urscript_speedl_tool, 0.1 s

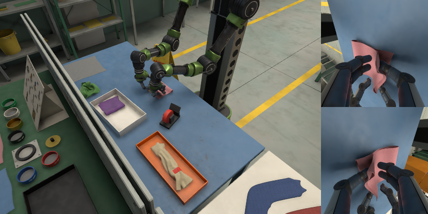R -89 904 1077, 53 84 11, 68 -50 53, 15, tips 0 -16 145, 12 15 147, -12 15 147. L -33 903 1013, 23 84 49, -68 50 -53, 13, tips 0 16 145, 12 -14 146, -12 -15 146. Base. Camera 944, -2 72 69, 100 3 0

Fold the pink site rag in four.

speedl(in_tool([-0.001, -0.010, -0.023, 0.00, 0.00, 0.00]), a=5) # right
rq_move(203) # right
set_thumb([0.000, -0.056, 0.001]) # right
set_index([0.000, 0.051, 0.003]) # right
set_middle([0.000, 0.050, 0.002]) # right
speedl(in_tool([-0.001, 0.019, -0.025, 0.00, 0.00, 0.00]), a=5) # left
rq_move(202) # left
set_thumb([0.000, 0.061, 0.002]) # left
set_index([0.000, -0.062, 0.002]) # left
set_middle([0.000, -0.063, 0.001]) # left
set_base([0.000, 0.000, 0.00])
